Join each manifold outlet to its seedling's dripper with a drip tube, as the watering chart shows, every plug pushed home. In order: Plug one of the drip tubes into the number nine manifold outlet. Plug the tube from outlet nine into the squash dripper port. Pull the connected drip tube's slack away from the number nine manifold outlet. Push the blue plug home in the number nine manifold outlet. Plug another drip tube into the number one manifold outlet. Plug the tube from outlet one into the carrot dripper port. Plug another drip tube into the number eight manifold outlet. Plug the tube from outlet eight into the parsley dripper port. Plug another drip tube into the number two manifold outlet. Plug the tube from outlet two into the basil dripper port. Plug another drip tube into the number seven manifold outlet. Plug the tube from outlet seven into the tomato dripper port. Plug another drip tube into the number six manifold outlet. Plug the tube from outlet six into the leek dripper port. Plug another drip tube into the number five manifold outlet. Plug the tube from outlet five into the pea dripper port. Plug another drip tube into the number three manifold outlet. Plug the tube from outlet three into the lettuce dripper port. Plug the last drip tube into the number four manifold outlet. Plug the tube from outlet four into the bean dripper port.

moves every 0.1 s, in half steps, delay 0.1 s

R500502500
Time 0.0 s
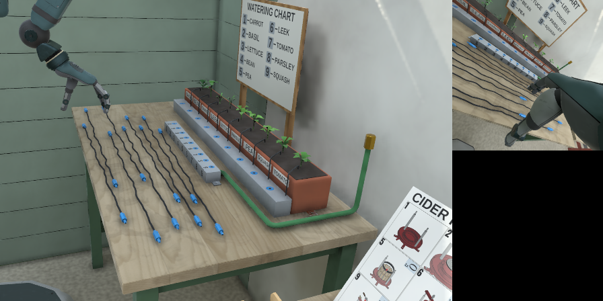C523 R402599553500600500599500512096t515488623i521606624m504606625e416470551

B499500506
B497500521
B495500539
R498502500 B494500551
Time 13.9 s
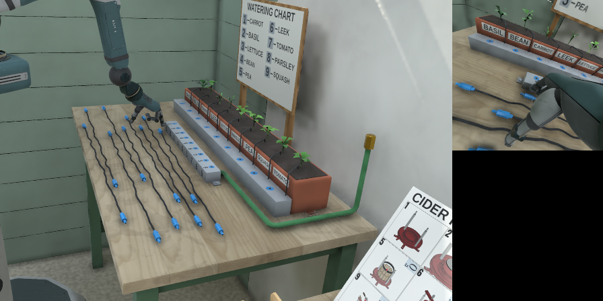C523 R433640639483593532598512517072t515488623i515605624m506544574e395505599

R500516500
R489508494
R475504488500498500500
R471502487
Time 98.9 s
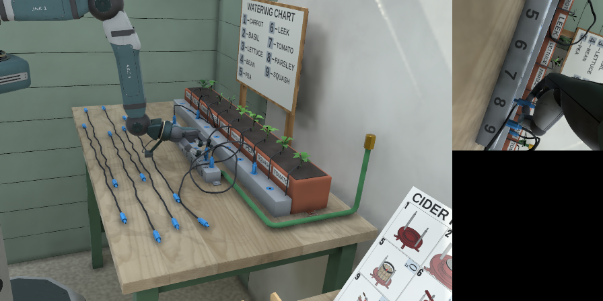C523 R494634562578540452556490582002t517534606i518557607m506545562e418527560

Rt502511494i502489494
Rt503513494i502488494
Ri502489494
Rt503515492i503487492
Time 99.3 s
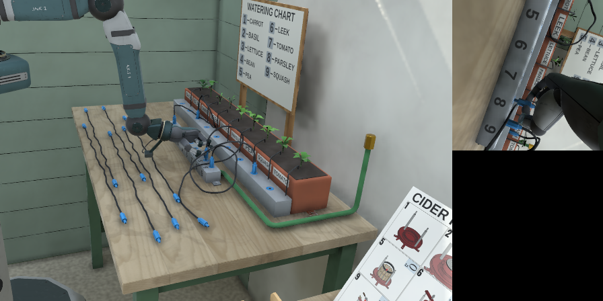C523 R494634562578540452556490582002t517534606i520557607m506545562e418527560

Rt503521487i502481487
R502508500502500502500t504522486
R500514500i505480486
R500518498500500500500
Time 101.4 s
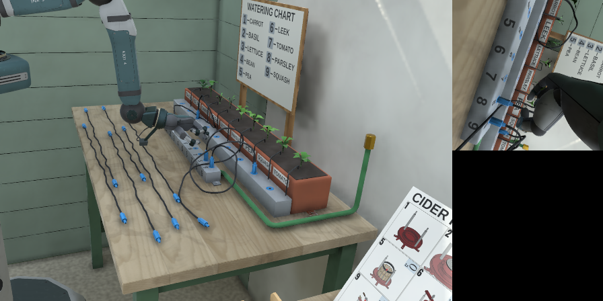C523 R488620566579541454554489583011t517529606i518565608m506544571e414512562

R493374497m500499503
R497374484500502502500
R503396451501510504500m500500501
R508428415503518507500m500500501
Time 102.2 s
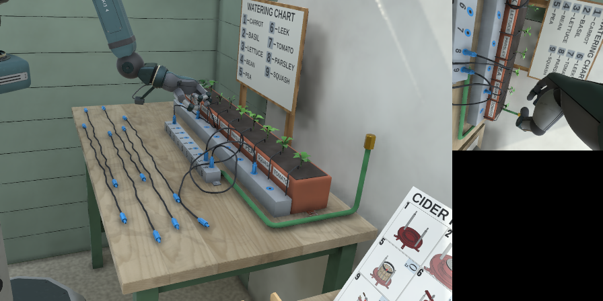C523 R489593540565550443569491571010t518529607i518565608m506543574e399486550

R512550373506526511500
R511554376509526513500
R510562382508524511500
R509570386508522509500
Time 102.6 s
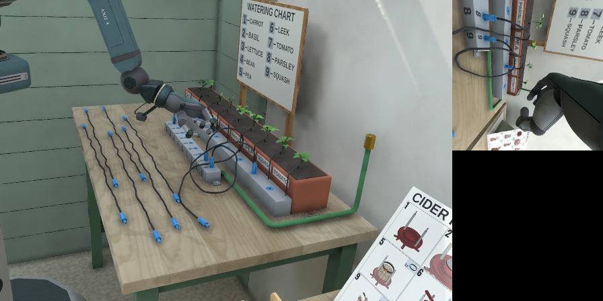C523 R491604513549558435582494557010t518529607i518565608m506543574e403492538

R509584397507520507500
R509596409505518507500
R505604432503512504500
R503604453502508502500
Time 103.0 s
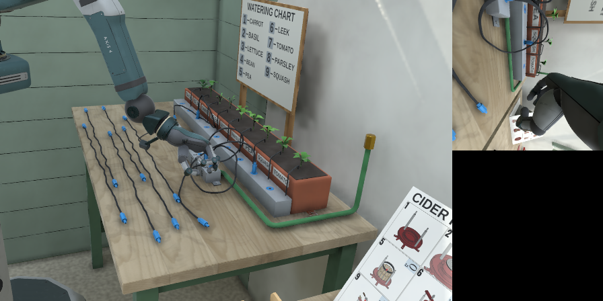C523 R492622492536564432590497544010t518529607i518565608m506543574e409507527

R502594469500506500500
R503578481
R500558488
R500540492500502500500
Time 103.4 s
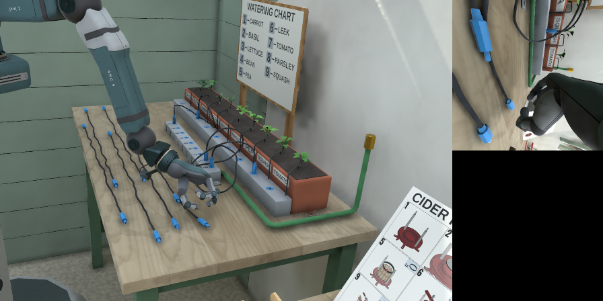C523 R493641485533564431591497541010t518529607i518565608m506543574e413525522

R502522498
hold
hold
hold
R499518496
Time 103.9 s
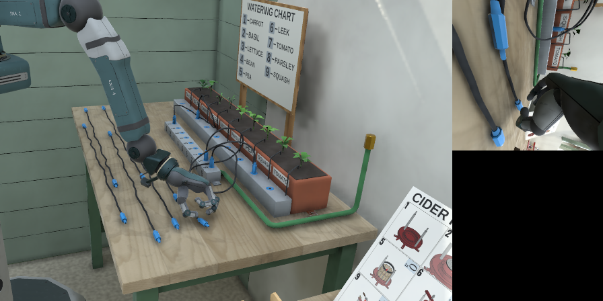C523 R493644485533564431591497540010t518529607i518565608m506543574e414530521

R500534492500502500500
R500532492
R501518496
R500510500
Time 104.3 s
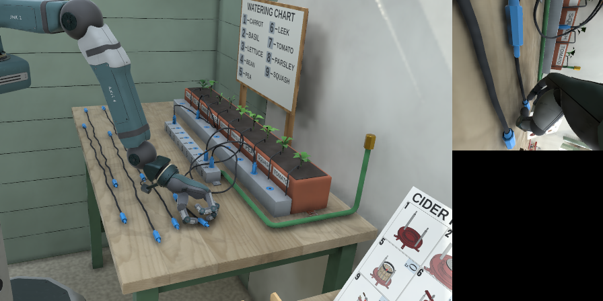C523 R493649483532565431592497540010t518529607i518565608m506543574e414535520

hold
hold
hold
Rt501504500i500495500
hold
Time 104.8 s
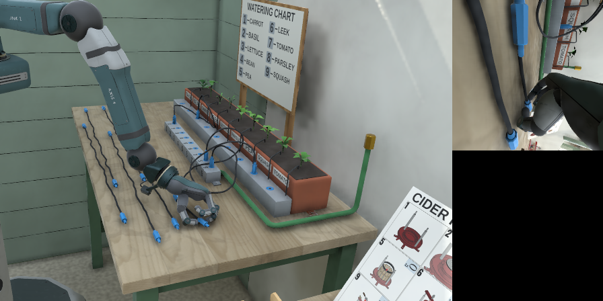C523 R493650483532564431592497540009t516530606i518565608m506543574e414535520

hold
Ri501495500
Rt501502501i501495500
Rt501498501i500497500
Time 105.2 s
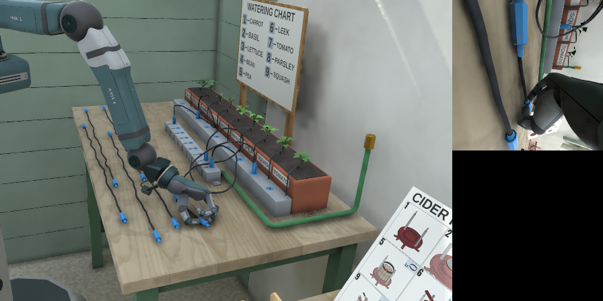C523 R493649483533564431592496540004t517533606i518561608m506543574e414536520

Rt501500499i501497498m500500499
Rt501503497i501495496m500500497
Rt502507496i502493495
Rm500500497
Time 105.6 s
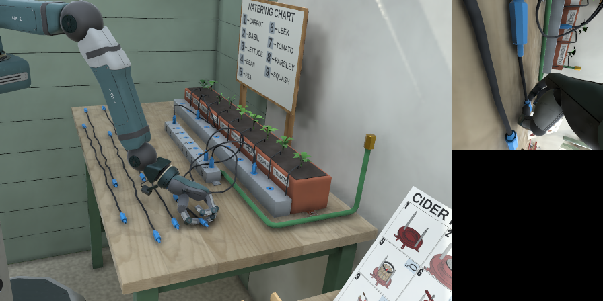C523 R493650483532564431592496540003t517533605i518559607m506543572e414536520

Rt501507498i501492497m500500497
Rm500500497
Rm500500497
Rm500500497
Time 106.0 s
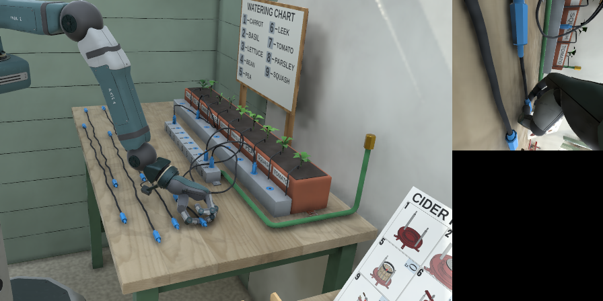C523 R493650483532564431592496540002t518534605i518559608m506543569e414536520

hold
R498500500t501509496i502489494m500500497
R498488502t501510496m500500497
R499468504502500500500t501509496i502489494
R498448511506502499500t500506498i501493496m500501498
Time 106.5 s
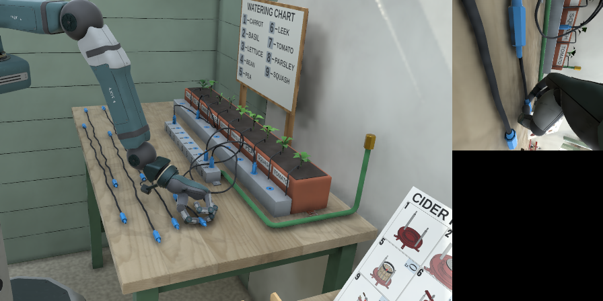C523 R493648484532565431592497540002t518534605i518559608m506544565e414534520

R500428520515506495500t500504499i501494497
R504412534529514490500
R506404544540520486500t500506498i501493496m500501499
R509400549550524482500t501507497i502491496
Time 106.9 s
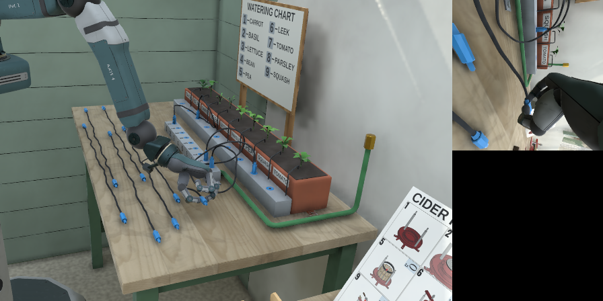C523 R493633489532571437593488534002t518534606i518559608m506544563e412519523

R513404555554526484500t501508496i502490495
R513410559556526485500t501509496i502489494
R513422567556526485500t501511495i502488493
R515434577556524485500
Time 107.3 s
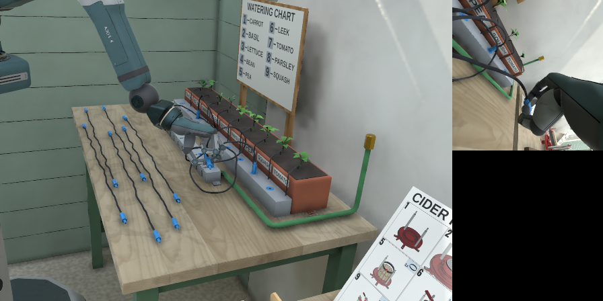C523 R495613501532587463594468507003t518534606i518558608m506545562e406501529

R517448588557522487500
R517460601559520487500
R519472610559518489500
R520482616559516491500
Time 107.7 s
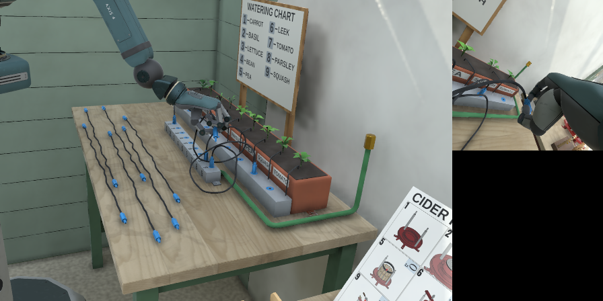C523 R499601521538592496589462476003t518534606i518558608m506545562e403492537

R519494623558516495500
R520502624557514497500
R520512626555512498500
R520520626553512498500
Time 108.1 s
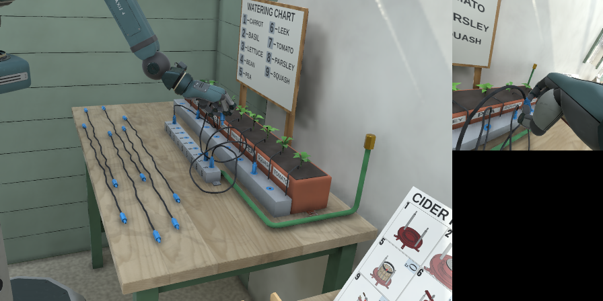C523 R504598548544585530583474451003t518534606i518558608m506545562e404492546

R519534623551510500500
R518550615547510503500
R514572595537508503500
R510592561521504502500
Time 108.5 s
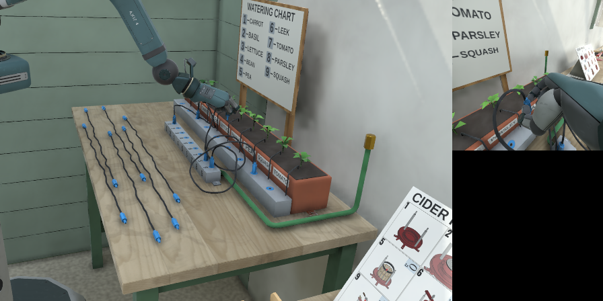C523 R508604575547569555579495438003t518534606i518558608m506545562e409500557

R504596534510500500500
R501586516
R500568508
R501548504t500509495i502489493
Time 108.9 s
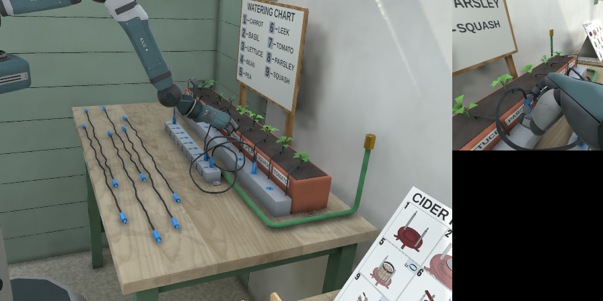C523 R510623584547563562578503437003t518534606i518558608m506545562e416517562

R500528502t500506498i502493496
R500512500t500504498
Ri501494496
hold
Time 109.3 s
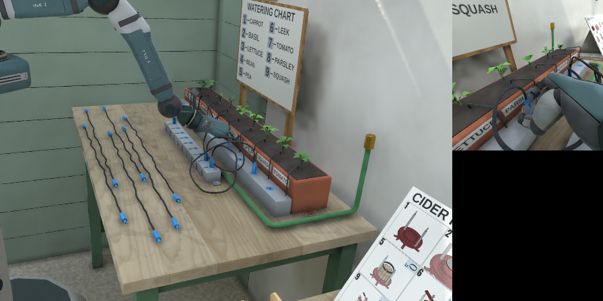C523 R510630585547562562578503438003t517534606i519558608m506545562e417523563

hold
hold
R498508500
R496514503500500500500
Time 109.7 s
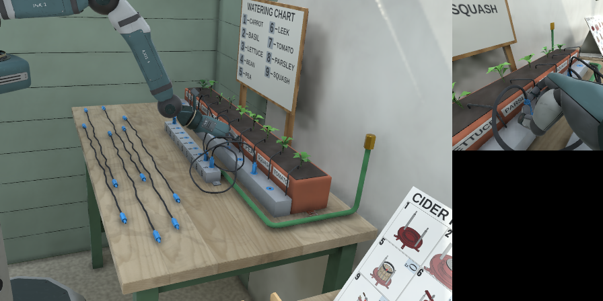C523 R510630585547563562578503438003t517534606i518559608m506545562e417523563

R498514502
R500512500
R500510500496498503500
R500508500495498505500
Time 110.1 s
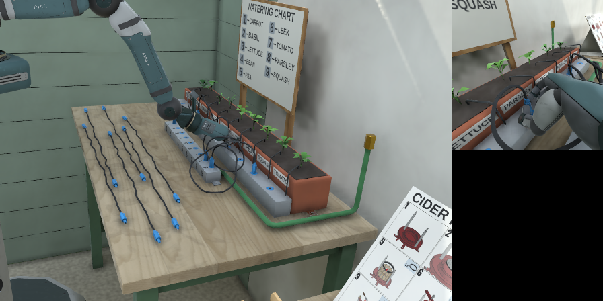C523 R509632585547563562578503438003t517534606i518559608m506545562e418525563

R500510500495498507500
R500510500495498505500t500505498i502492496
Rt500507498i502491495
Rt500508497i502490494
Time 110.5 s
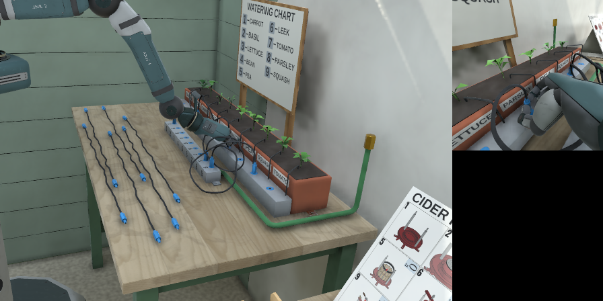C523 R509633585544566561579503439003t518534605i518559608m506545562e417525563

R500508500500500502500t500509497i502489494
Rt500510496i502488493
Rt500511495
hold
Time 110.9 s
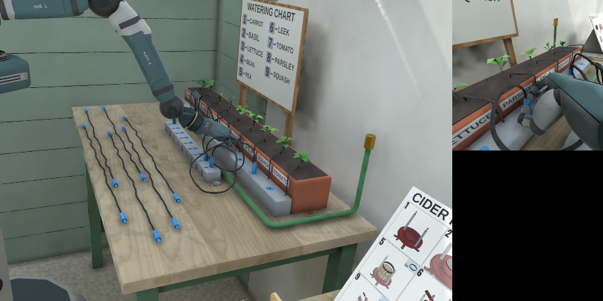C523 R509633585543567560579504439003t518534606i520558608m506545562e417525563

R498506500t501514493i502485490
Rt502520489i504480486m500500501
R496508501500500502500t502521488i504480485
R494514501i504479485
